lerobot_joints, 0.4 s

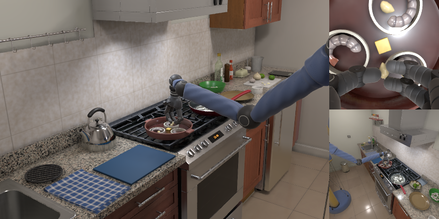R joints 30 33 37 61 23 -101 -9, 663 -976 994, 5 -6 -100, 48 -87 8, 5, tips 0 -16 159, 15 12 160, -15 10 160. Torso joints 939. Base. Camera 868 1058 1780, -7 -94 -32, -100 8 -3
{"j1.pos": 30.5, "j2.pos": 33.3, "j3.pos": 36.7, "j4.pos": 61.4, "j5.pos": 23.0, "j6.pos": -101.1, "j7.pos": -9.0, "grip.pos": 3, "thumb_x.pos": 0.0, "thumb_y.pos": -16.0, "thumb_z.pos": 158.9, "index_x.pos": 15.2, "index_y.pos": 12.1, "index_z.pos": 160.0, "middle_x.pos": -15.2, "middle_y.pos": 10.4, "middle_z.pos": 160.3, "t1.pos": 939.3, "forward.pos": 0.0, "left.pos": 0.0, "turn_left.pos": 0.0}

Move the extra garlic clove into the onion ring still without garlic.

{"j1.pos": 26.8, "j2.pos": 32.7, "j3.pos": 33.0, "j4.pos": 66.6, "j5.pos": 31.5, "j6.pos": -107.1, "j7.pos": 2.4, "grip.pos": 1, "thumb_x.pos": 0.0, "thumb_y.pos": -14.7, "thumb_z.pos": 158.6, "index_x.pos": 15.2, "index_y.pos": 11.5, "index_z.pos": 159.7, "middle_x.pos": -15.2, "middle_y.pos": 8.3, "middle_z.pos": 159.7, "t1.pos": 939.4, "forward.pos": 0.0, "left.pos": 0.0, "turn_left.pos": 0.0}
